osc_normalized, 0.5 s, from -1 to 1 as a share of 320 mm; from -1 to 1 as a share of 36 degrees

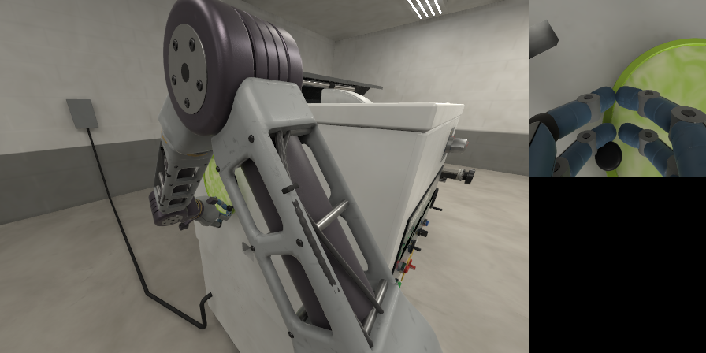R 845 8 1156, 54 -64 -54, 82 25 52, 0, tips 18 -9 146, 18 6 145, -18 8 145, -18 -9 146. Base. Head -27 21. Camera 239 148 1522, 83 -43 -35, -46 -89 0

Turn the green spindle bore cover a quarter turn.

[-0.193, -0.056, 0.171, -0.088, 0.301, 0.007, 0.93, 0.000, -0.019, 0.009, 0.000, 0.033, 0.015, 0.000, 0.028, 0.013, 0.000, -0.030, 0.014, 0.000, 0.000, 0.000, 0.000, 0.000]
